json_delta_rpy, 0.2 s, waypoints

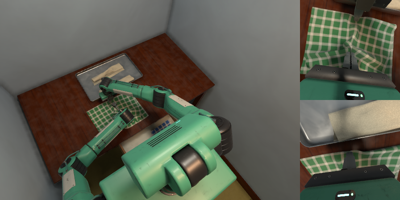R 695 -96 814, 0 1 -100, 0 -100 -1, 0. L 542 -89 841, 47 -1 -88, -1 -100 0, 2. Base. Camera 61 115 1996, 36 -34 -87, -56 -82 9

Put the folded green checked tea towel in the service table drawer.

{"right": {"position": {"x": -0.6, "y": -1.1, "z": -4.2}, "rotation": {"roll": -0.1, "pitch": 0.0, "yaw": 0.0}}, "left": {"position": {"x": 0.9, "y": -1.2, "z": -6.0}, "rotation": {"roll": -0.5, "pitch": -0.4, "yaw": 0.0}, "grip": 0.05}, "base": {"forward": 0.0, "left": 0.1, "turn_left": 0.0}}
